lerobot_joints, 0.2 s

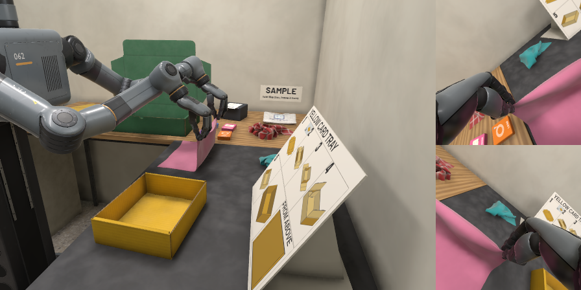R joints 56 11 -57 88 16 -92 72, 600 99 129, 3 0 -100, 100 -5 3, 0, tips 15 38 124, 24 50 125, 6 50 125, -13 47 121. L joints 18 49 -10 108 40 -75 24, 615 339 130, 3 -1 -100, -100 4 -3, 0, tips 16 -41 124, 24 -52 125, 6 -50 125, -13 -48 121. Torso joints 632. Base. Camera 803 -809 444, -15 92 -35, 99 16 1
{"right_j1.pos": 55.6, "right_j2.pos": 10.6, "right_j3.pos": -56.5, "right_j4.pos": 88.0, "right_j5.pos": 16.1, "right_j6.pos": -92.4, "right_j7.pos": 72.1, "right_grip.pos": 0, "right_thumb_x.pos": 15.4, "right_thumb_y.pos": 38.4, "right_thumb_z.pos": 124.2, "right_index_x.pos": 23.7, "right_index_y.pos": 49.7, "right_index_z.pos": 124.7, "right_middle_x.pos": 5.6, "right_middle_y.pos": 49.5, "right_middle_z.pos": 125.3, "right_ring_x.pos": -12.6, "right_ring_y.pos": 47.4, "right_ring_z.pos": 120.9, "left_j1.pos": 18.2, "left_j2.pos": 48.8, "left_j3.pos": -9.8, "left_j4.pos": 107.8, "left_j5.pos": 39.8, "left_j6.pos": -74.6, "left_j7.pos": 23.6, "left_grip.pos": 0, "left_thumb_x.pos": 16.4, "left_thumb_y.pos": -40.5, "left_thumb_z.pos": 123.9, "left_index_x.pos": 23.9, "left_index_y.pos": -52.3, "left_index_z.pos": 125.2, "left_middle_x.pos": 5.6, "left_middle_y.pos": -50.2, "left_middle_z.pos": 125.1, "left_ring_x.pos": -12.6, "left_ring_y.pos": -47.6, "left_ring_z.pos": 120.9, "t1.pos": 632.2, "forward.pos": 0.0, "left.pos": 0.0, "turn_left.pos": 0.0}

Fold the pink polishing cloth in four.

{"right_j1.pos": 53.4, "right_j2.pos": 11.0, "right_j3.pos": -58.1, "right_j4.pos": 93.8, "right_j5.pos": 12.9, "right_j6.pos": -95.8, "right_j7.pos": 74.3, "right_grip.pos": 0, "right_thumb_x.pos": 20.4, "right_thumb_y.pos": 68.6, "right_thumb_z.pos": 110.6, "right_index_x.pos": 22.8, "right_index_y.pos": 32.5, "right_index_z.pos": 117.0, "right_middle_x.pos": 5.6, "right_middle_y.pos": 40.5, "right_middle_z.pos": 120.6, "right_ring_x.pos": -12.2, "right_ring_y.pos": 48.3, "right_ring_z.pos": 120.8, "left_j1.pos": 11.6, "left_j2.pos": 49.9, "left_j3.pos": -6.1, "left_j4.pos": 114.7, "left_j5.pos": 38.9, "left_j6.pos": -73.7, "left_j7.pos": 24.5, "left_grip.pos": 0, "left_thumb_x.pos": 20.3, "left_thumb_y.pos": -69.5, "left_thumb_z.pos": 110.6, "left_index_x.pos": 22.9, "left_index_y.pos": -34.6, "left_index_z.pos": 117.3, "left_middle_x.pos": 5.6, "left_middle_y.pos": -40.7, "left_middle_z.pos": 120.2, "left_ring_x.pos": -13.0, "left_ring_y.pos": -47.5, "left_ring_z.pos": 120.9, "t1.pos": 632.2, "forward.pos": 0.0, "left.pos": 0.0, "turn_left.pos": 0.0}
